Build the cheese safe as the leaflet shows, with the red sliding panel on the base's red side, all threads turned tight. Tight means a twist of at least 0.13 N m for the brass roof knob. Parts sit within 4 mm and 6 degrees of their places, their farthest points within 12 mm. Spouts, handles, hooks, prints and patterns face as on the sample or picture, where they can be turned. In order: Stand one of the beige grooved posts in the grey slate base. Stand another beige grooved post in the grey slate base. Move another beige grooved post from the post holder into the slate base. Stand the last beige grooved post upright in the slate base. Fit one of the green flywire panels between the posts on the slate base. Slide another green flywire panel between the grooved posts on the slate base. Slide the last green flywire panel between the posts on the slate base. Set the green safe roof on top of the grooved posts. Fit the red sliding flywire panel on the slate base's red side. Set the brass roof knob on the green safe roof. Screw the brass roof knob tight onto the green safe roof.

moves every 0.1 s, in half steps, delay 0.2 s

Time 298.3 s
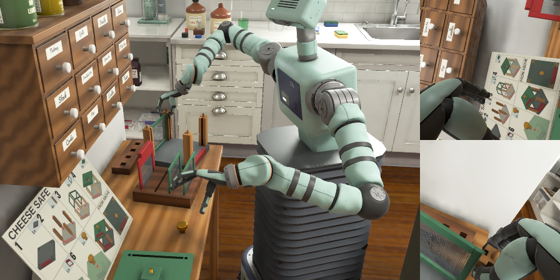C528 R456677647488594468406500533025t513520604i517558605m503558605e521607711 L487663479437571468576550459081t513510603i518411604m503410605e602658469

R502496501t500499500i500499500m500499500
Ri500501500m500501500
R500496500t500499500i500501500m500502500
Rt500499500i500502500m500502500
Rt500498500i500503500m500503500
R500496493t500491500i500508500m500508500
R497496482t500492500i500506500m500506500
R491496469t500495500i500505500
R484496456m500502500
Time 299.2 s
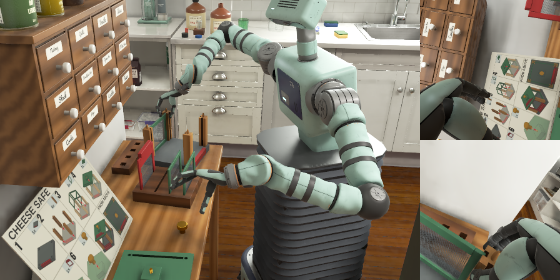C528 R455677645488594467406500533039t513513605i517565605m503565605e519608710 L487663479437571468576550459081t513510603i518411604m503410605e602658469

R484498449m500501500e455514466
R483498446
R483496446
R483494446
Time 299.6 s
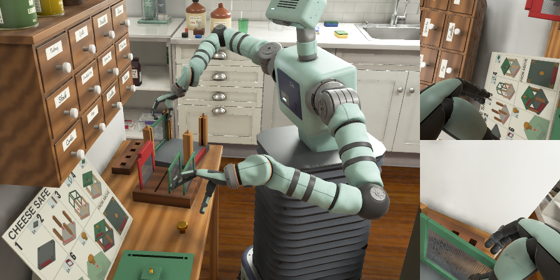C528 R451677634488594468406500533042t513512605i517566605m503567605e510611704 L487663479437571468576550459081t513510603i518411604m503410605e602659469

R485496447
R483498446
R483498446
R482498448500500500500
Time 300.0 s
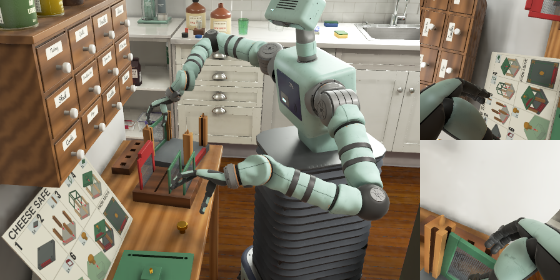C528 R447677622488594468406500533042t513512605i517567605m503567605e502615695 L487663479437571468576550459081t513510603i518411604m503410605e602659469

R484496449
R486496452
R490496466
R494496478
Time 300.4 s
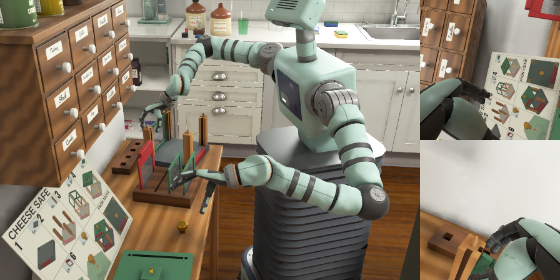C528 R444677611489594468406500533042t513512605i517567605m503567605e495618685 L487663479437571468576550459081t513510603i518411604m503410605e602659469

Re494496487
hold
hold
R502498501
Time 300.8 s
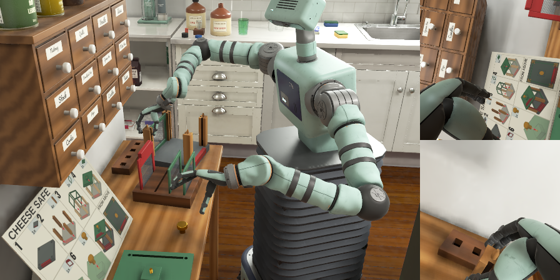C528 R442677607489594468406500533042t513512605i517567605m503567605e494617682 L487663479437571468576550459081t513510603i518411604m503410605e603658469

Rt500503500i500498500m500497500
R501498503t500505500i500495500m500495500
Rt500505500m500495500
R501496503t499505500i500495500m500495500
Rt499504500i500496500m500495500
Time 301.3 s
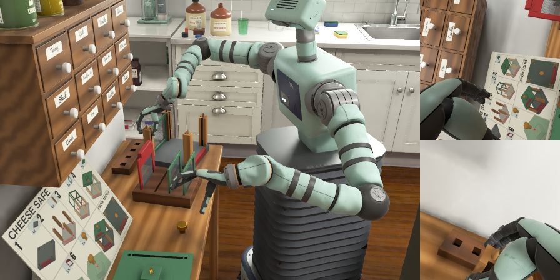C528 R442677607489594468406500533034t513515605i517563605m503562605e494617682 L487663479437571468576550459081t513510603i518411604m503410605e603658469

Rt500504500i500496500m500495500
Rt500505500i501496500m500495500
R503500502t500505500i501496500m500500499
R502504504t500499500i500498500m500501500
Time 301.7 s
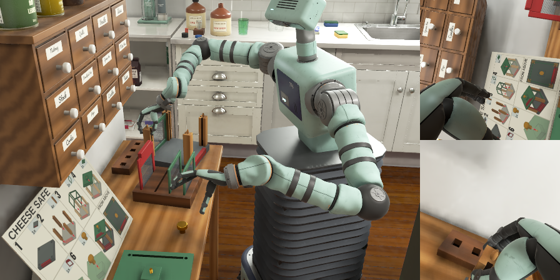C528 R442677607488594468406500533026t513519605i517559605m503558605e494617682 L487663479437571468576550459081t513510603i518411604m503410605e603658469

R504506505t501508498i499496499m500496499
R503504507t501517495i499490497m500493498
R504502509t502524492i499486495m500491497
R504502509
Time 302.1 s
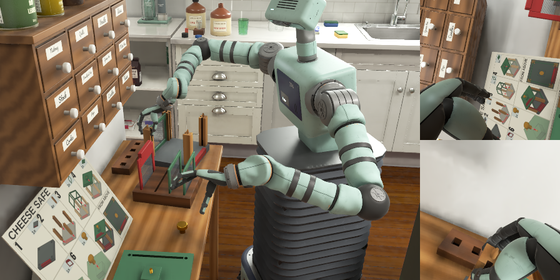C528 R442678608488594468406500533024t513521605i517557605m503558605e494618683 L487663479437571468576550459081t513510603i518411604m503410605e603658469

Ri500486496
Rm501491498
R502498501
R502494501
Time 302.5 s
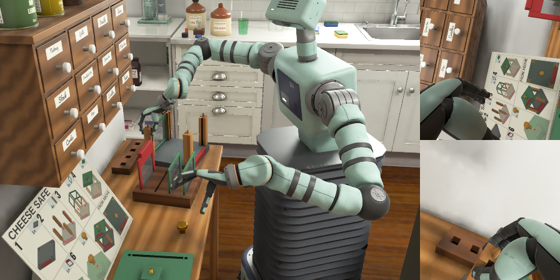C528 R443678609488594468406500533022t513522604i518557605m503557605e495618684 L487663479437571468576550459081t513510603i518411604m503410605e602658469

R502494501
R502494501
hold
hold
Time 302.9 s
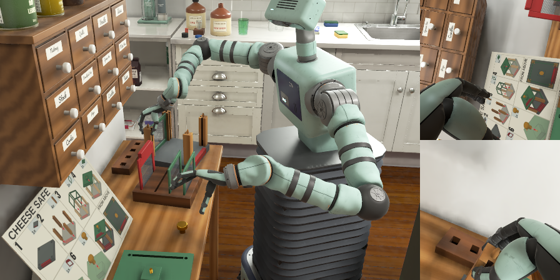C528 R442678609488594468406500533022t513522604i518557605m504557606e495618684 L487663479437571468576550459081t513510603i518411604m503410605e602658469

hold
hold
R502492501
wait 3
R503498502
R502502504
R504502505
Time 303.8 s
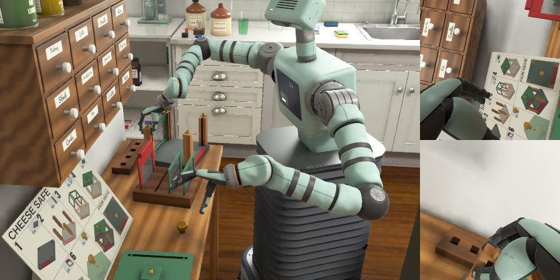C528 R442678609488594468406500533022t513522604i518557605m504557606e495618684 L487663479437571468576550459081t513510603i518411604m503410605e603658469

hold
R501498503
R501496503
hold
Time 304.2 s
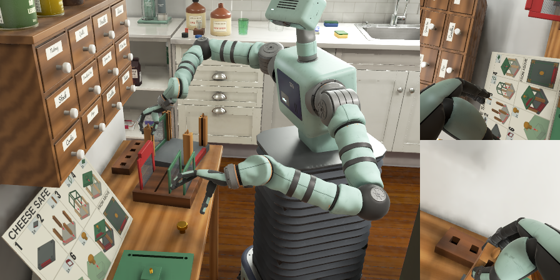C528 R443678609488594468406500533022t513522604i518557605m504557606e495618684 L487663479437571468576550459081t513510603i518411604m503410605e602658469

Rm500491496
hold
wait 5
Rt500511497i499493498m500495498 L501498514499500497500t500495501i500505501m500506500
Rt500499500i500499500m500499500 L500500531500498493500t500489501i500511501m500511500
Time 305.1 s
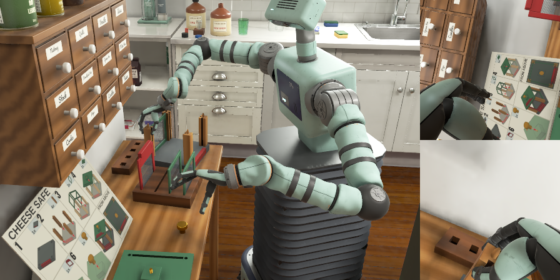C528 R442678609489594468406500533022t513522604i518557605m504557605e495618684 L487663479437571468576550459081t513510603i518411604m503410605e603658469

Ri500501500m500501500 L499502553502496489500t500489501i500512501m500512500
Rt500499500i500502500m500502500 L497502575501496487500t500488500i500511500m500512500
R502496501t500499500i500503500m500503500 L495504595500494481500t500489500i500511500m500512500
R501494503t500498500i500503500m500503500 L495506606502492478500t500489500i500511500m500512500
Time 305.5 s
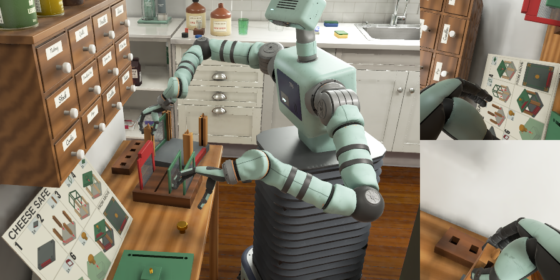C528 R443678609488594468406500533026t513519605i518558605m504558606e495618684 L487664490443575467581544461062t513498605i518424606m503423605e596663471

R501488503t500492500i500508500m500508500 L494506611502492478500t500488500i500511500m500512500
R503482502 L494506611502494478500t500489500i500510500m500510500
R506472506500498500500t500495500 L496506609503494476500t500492500i500506500m500505500
R508464514503496499500 L496508609503494476500t500497500i500504500m500504500e395528582
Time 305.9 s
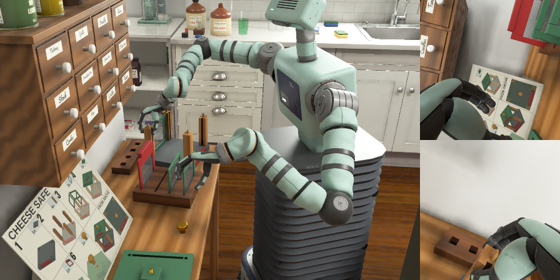C528 R442676610488594468406500533039t513513605i518565605m504565606e495617684 L485667514459584465589530467034t513485605i518438606m504438605e575670479

R511462532507492500500 L496508609503494476500t500501500m500501500
R519466551512486500500 L497506607503492476500t500494498i500506498m500504499
R526476574517482503500 L496508605502492478500t500498500i500501500m500501500
R532484591521478503500 L497510598502494480500i500499500
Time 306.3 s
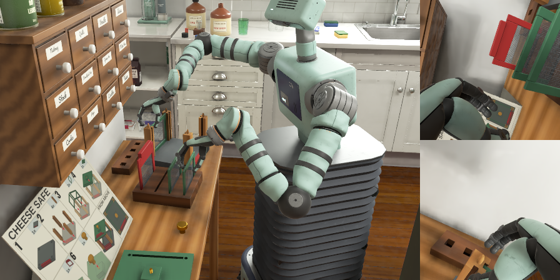C528 R445669617490596472404498527042t513512605i518567605m504567606e499611691 L484669538477591465595514472027t513481604i518442605m504441605e553676500

R537492599522474502500 L499510581503496483500
R536496600523474504500 L499510560503496488500m500499500e474496555
R532500603524474507500 L500510535e482488515
R530506602522474506500 L502508513502498497500e488490493
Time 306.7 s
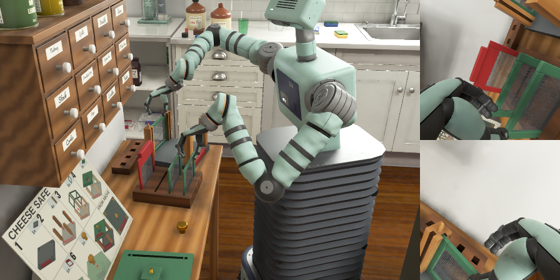C528 R452667639491599486401492508042t513512605i518567605m504567606e514606706 L484672557490594466597502476025t513480605i518442605m504442605e544678520

R525512603522474506500 L503504502
R519516605521476508500
R515520604520476510500 L501496498
R514522606519476511500
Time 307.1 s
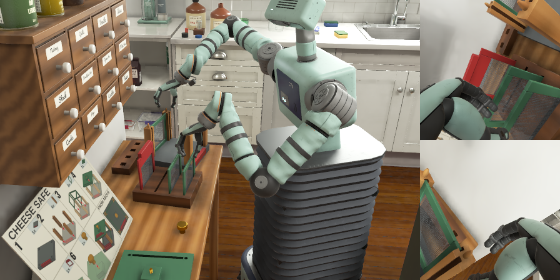C528 R457670662486599500402487486042t513512605i518567605m504567606e532600716 L484674559492594467597500477026t513480605i518441605m504441605e543677519

R514522606518478513500
R513522603516478512500
R513520592514480511500
R511516576512482512500
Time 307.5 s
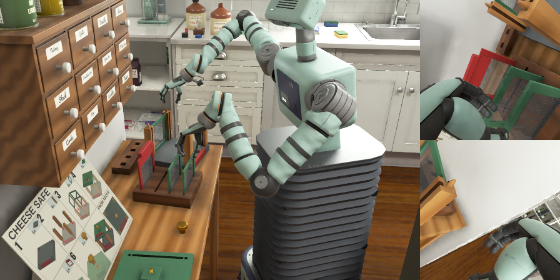C528 R459675684477597510407481469042t513512605i518567605m504567606e544595718 L484674559492594467597500477026t513480605i518441605m504441605e543676519

R509512555509488508500
R507506535507492504500
R504502516
hold
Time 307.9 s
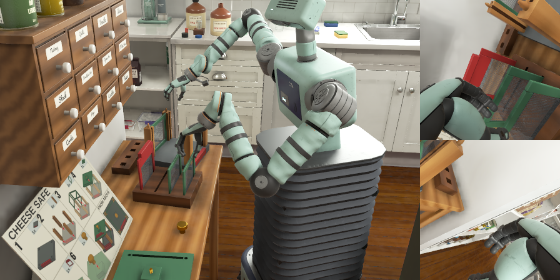C528 R460679699470594514412478457042t513512605i518567605m504567606e548596719 L484674559492594467597500477026t513480605i518441605m504441605e543676519

hold
hold
hold
hold
R503494495 L504496498
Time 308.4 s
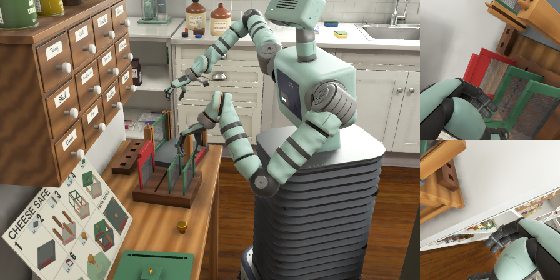C528 R460680701469594514413478456042t513512605i518567605m504567606e548596720 L484674559492594467597500477026t513480605i518441605m504441605e543676519

hold
L502496497
R501496498
hold
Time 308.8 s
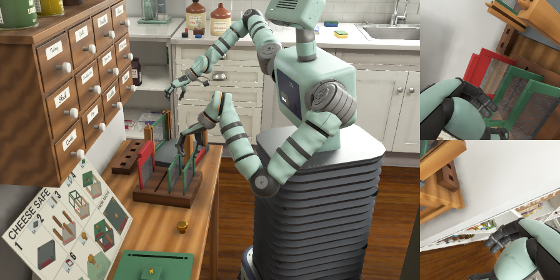C528 R461679700469594514413478456042t513512605i518567605m504567606e548596720 L484674558492594467597500477026t513480605i518441605m504441605e543677519

hold
Re504512505
hold
Re504516505
Re510520506
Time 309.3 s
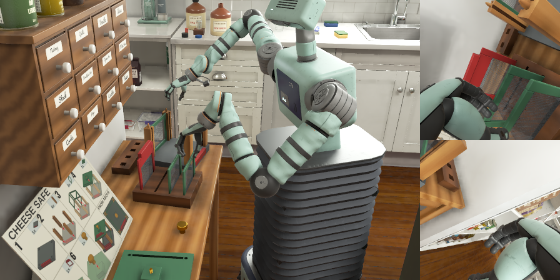C528 R460679700469594514413478456042t513512605i518567605m504567606e549597720 L484674558492594467597500477026t513480605i518441605m504441605e543676519

hold
Re509518505
R503496499e510526506
Re513526505
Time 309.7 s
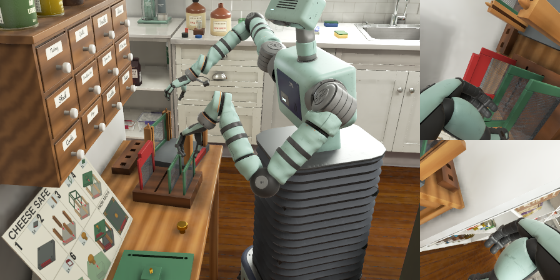C528 R461680700469594514413478456042t513512605i518567605m504567606e552601721 L484674558492594467597500477026t513480605i518441605m504441605e543676519

Re511528504
hold
hold
hold
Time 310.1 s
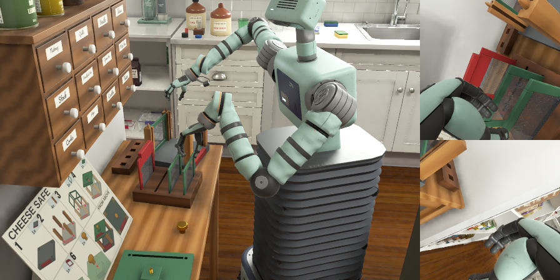C528 R460680700469594514413478456042t513512605i518567605m504567606e555607722 L484674558492594467597500477026t513480605i518441605m504441605e543676519

hold
R503494499502500501500
R501494505504498500500
R500492512510498499500
R497488517516498496500
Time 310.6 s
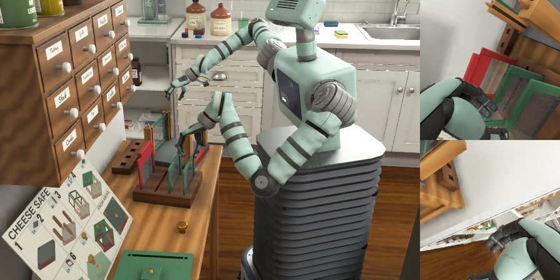C528 R460679701469594516413479455042t513512605i518567605m504567606e555606722 L484674558492594467597500477026t513480605i518441605m504441605e543676519

R494486522524496495500
R493486524528492496500
R491484523530490492500
R488486521534490490500
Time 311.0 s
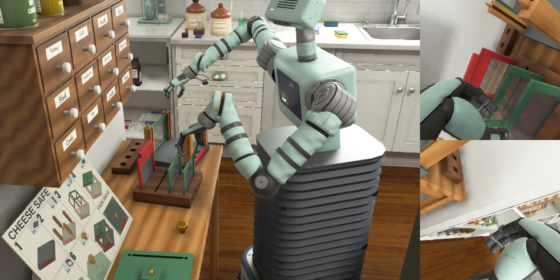C528 R459678705471592528414488450042t513512605i518567605m504567606e552603722 L484674558492594467597500477026t513480605i518441605m504441605e543676519

R488490516538486488500e461480488
R487494506537482485500e455476485
R488502497536480482500
R490512489535476477500
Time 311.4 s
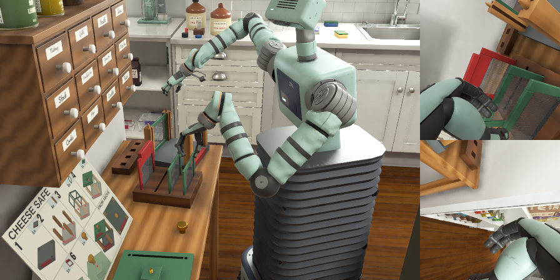C528 R456676710475584548420510441042t513512605i518567605m504567606e545598719 L484674558492594467597500477026t513480605i518441605m504441605e543676519

R493522480531474475500
R500532472528472472500e447514487
R511542467526470469500e455538494
R520554463519468465500e463550496
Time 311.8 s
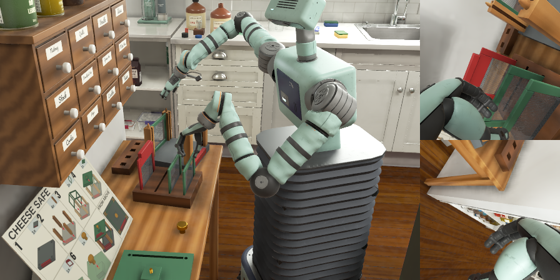C528 R454681707478573565439542433042t513512605i518567605m504567606e535599717 L484674558492594467597500477026t513480605i518441605m504441605e543676519

R532564461513466463500e469558498
R542564465505468464500e480564502
R551562472501470463500e493570503
R559558479496470463500e507572509
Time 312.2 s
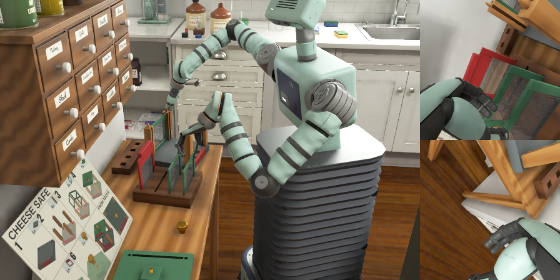C528 R460695699481572567472562427042t513512605i518567605m504567606e529611716 L484674558492594467597500477026t513480605i518441605m504441605e543676519

R565554488491472464500e519574511
R572546501487476467500e531566514
R575540510485480470500e546564516
R575528519483484474500e554558516
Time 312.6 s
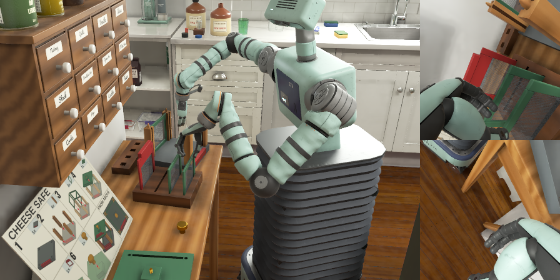C528 R474708697488580559505560420042t513512605i518567605m504567606e533626719 L484674558492594467597500477026t513480605i518441605m504441605e543677519

R576520529484486476500e559546514
R575514535483488481500e560538513
R571506540484490484500e563528512
R568500543487492487500e559520510
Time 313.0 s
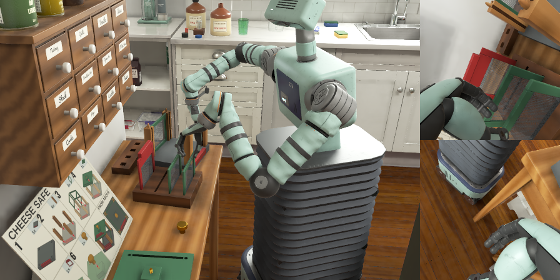C528 R489713701496587549523548415042t513512605i518567605m504567606e546635723 L484674558492594467597500477026t513480605i518441605m504441605e543676518

R562494541489494491500e556512508
R555492540491496492500e548508505
R548490536491498495500e542502504
R538488530493498496500e531500502
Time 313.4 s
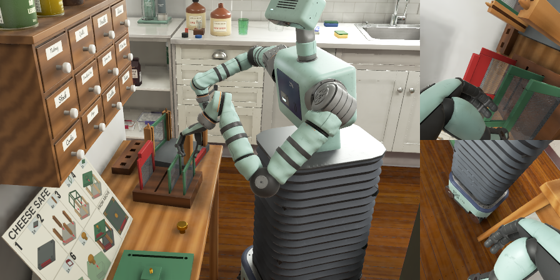C528 R503714710501592539532536412042t513512605i518567605m504567606e560638725 L484674558492594467597500477026t513480605i518441605m504441605e543676518

R529490522e522498502
R521492512498498499500e513500501
R510494506
hold
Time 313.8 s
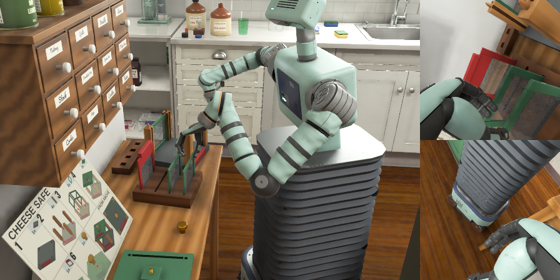C528 R511713716503594534534531411042t513512605i518567605m504567606e566638725 L484674558492594467597500477026t513480605i518441605m504441605e543676518

hold
L503504499t500497500i500502500m500502500
L502510501t500494500i500505500m500505500
L502520501
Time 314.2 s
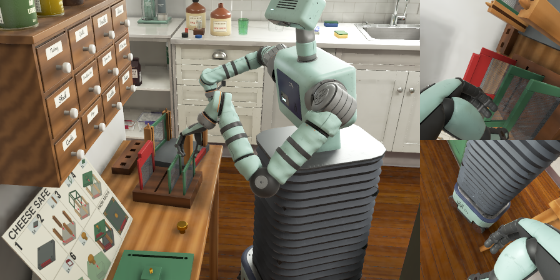C528 R512712717503594534535531411042t513512605i518567605m504567606e567638725 L484674558492594467597500477026t513480605i518441605m504441605e543676518

L502528501t500495500i500505500m500505500
L501524498499500502500t500497499i500502500m500501500
L503516499t501491497i500506498m500503499
Lt500498500i500502500m500501500
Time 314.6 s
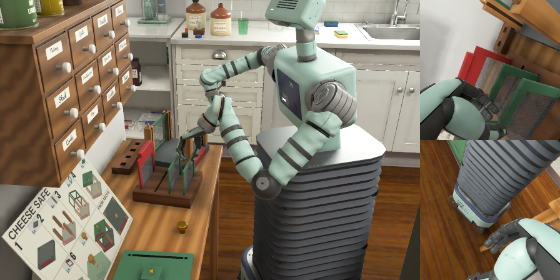C528 R512712717503594534535531411042t513512605i518567605m504567606e567638725 L483679559492594466597500477014t513474605i518447605m504447605e545677515

Lt500494498i500504499m500503499
Lt501490497i500506498m500504499
L501498498t499504501i500498501m500500501
Lt499507502m500499501
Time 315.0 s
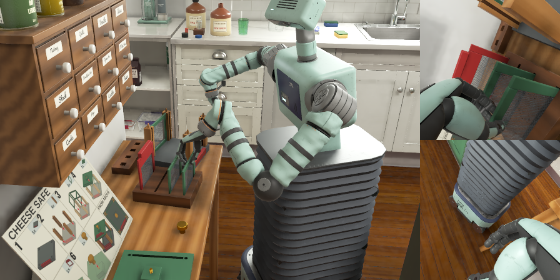C528 R512712717503594534535531411042t513512605i518567605m504567606e566638725 L484681559491594466597501477006t513468603i518451605m504449605e545677515

Lt499508502i500496501m500498501
Lt500500501i500502500m500503500
Lt500495500i500506500m500505500
Lt500494500m500505500
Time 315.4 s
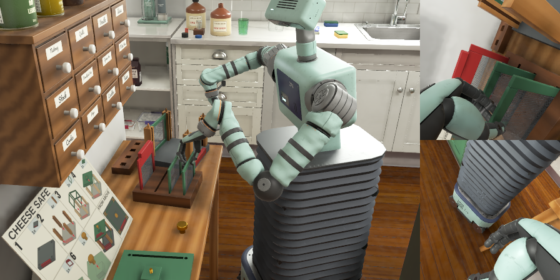C528 R511712717503594534535531411042t513512605i518567605m504567606e566638725 L483681559491594466597501477012t512473605i518448606m504449605e545677515

Lt500494500i500506500m500506500
L504496498t500499500i500505500m500502500
L504490498t501492497i500505498m500502498
L503482499t502485494i499509496m500504497
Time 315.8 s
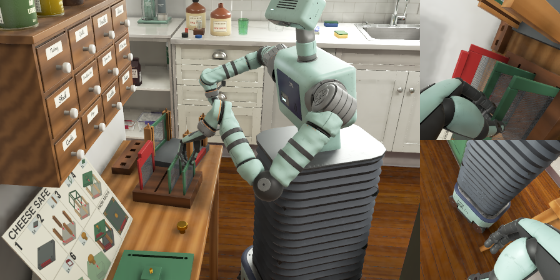C528 R512712717503594534535531411042t513512605i518567605m504567606e566638725 L483681559491594466597501477003t512469605i518454606m503454606e545677515

L501468498t502480491i499511494m500505496
R503496499 L501454498t502482492m500505497e484490519
L503440502500502500500t502482493i499512495m501506498e472478516
L503428507500504500500e457462509
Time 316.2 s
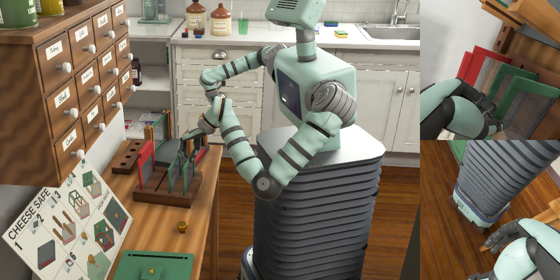C528 R511712717503594534535531411042t513512605i518567605m504567606e567638725 L483676559491594466597501477001t513468604i518454606m503454605e543676518

L501420522500512500500m501507497e444442499
L501416538500520500500e437418485
L499418556500530500500e436402483
L500420570502540501500e441400493
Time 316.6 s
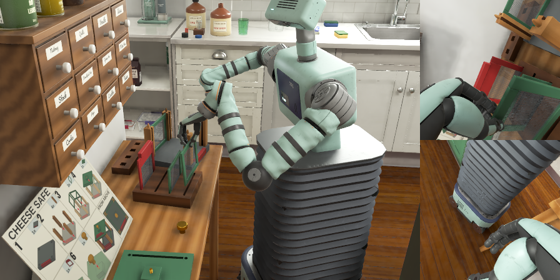C528 R512712717503594534535531411042t513512605i518567605m504567606e567638725 L483661563489594467595501470001t513468604i519455606m504454606e532663518

L501426580502546501500e455420517
L499432583502548501500e467448543
L499442583502548501500e475458546
L497456582502550501500e480462537
